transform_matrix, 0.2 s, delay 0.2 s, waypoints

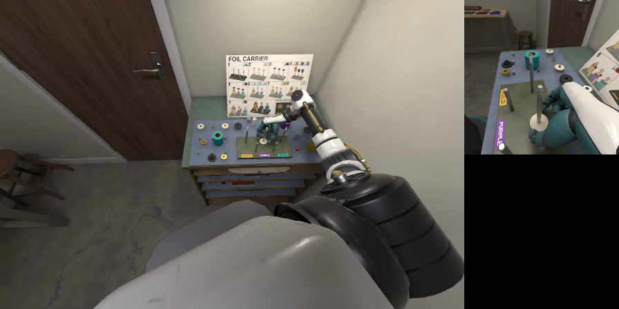R 409 -370 52, -33 44 -83, 80 59 0, 22, tips 16 21 125, 15 72 125, 6 44 68, -10 41 60, -21 41 54. Base. Camera 58 -35 672, 47 -22 -86, -42 -91 0
matrix: -0.495 0.804 -0.329 0.409 0.672 0.595 0.442 -0.370 0.551 -0.002 -0.834 0.052; gripper: 0.022; thumb: 0.016 0.021 0.125; index: 0.015 0.072 0.125; middle: 0.006 0.044 0.068; ring: -0.010 0.041 0.060; little: -0.021 0.041 0.054
base: 0.000 0.000 0.000

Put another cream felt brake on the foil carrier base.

matrix: -0.495 0.804 -0.329 0.409 0.671 0.594 0.442 -0.370 0.551 -0.002 -0.834 0.132; gripper: 0.032; thumb: 0.016 0.014 0.125; index: 0.015 0.079 0.125; middle: 0.006 0.044 0.073; ring: -0.010 0.041 0.064; little: -0.021 0.039 0.059
base: 0.000 0.000 0.001
